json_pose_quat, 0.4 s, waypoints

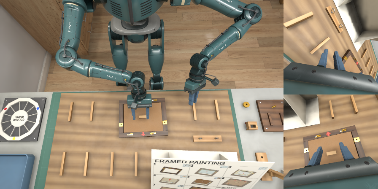R 538 33 95, 58 2 -82, 5 -100 0, 55. L 465 290 105, 61 -1 -79, 55 -72 43, 20. Base. Camera 730 82 923, -35 -5 -94, -1 100 -5
{"right": {"position": [0.538, 0.033, 0.095], "rotation": [0.005, -0.953, -0.024, -0.303], "gripper": 0.055}, "left": {"position": [0.465, 0.290, 0.105], "rotation": [0.125, 0.878, 0.353, 0.298], "gripper": 0.020}, "base": [0.000, 0.000, 0.000]}

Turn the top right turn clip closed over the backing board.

{"right": {"position": [0.541, 0.031, 0.092], "rotation": [0.006, -0.953, -0.024, -0.301]}, "left": {"position": [0.468, 0.289, 0.104], "rotation": [0.124, 0.879, 0.353, 0.296]}, "base": [0.077, -0.026, 0.000]}
